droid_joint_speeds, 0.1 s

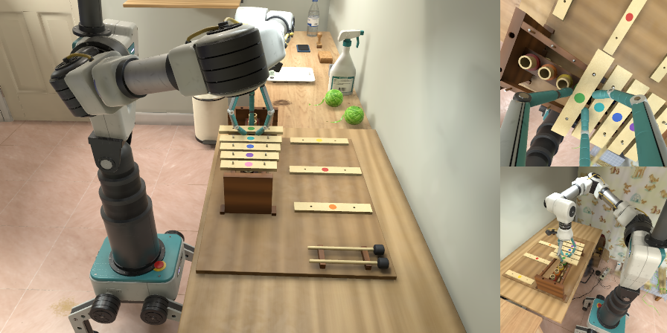R joints 119 30 -102 115 -74 80 -9, 409 -5 147, 1 4 -100, 0 -100 -4, 37, tips 0 -30 199, 18 14 198, -18 14 198. Torso joints 253. Base. Camera 433 -977 699, -2 82 -57, 100 3 0

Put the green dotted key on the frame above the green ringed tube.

[0.08, -0.02, 0.09, -0.10, 0.13, 0.11, -0.06, 0.76, 0.000, -0.015, 0.001, 0.009, 0.005, 0.000, 0.000, 0.000, 0.000, 0.000, 0.000, 0.000, 0.00]
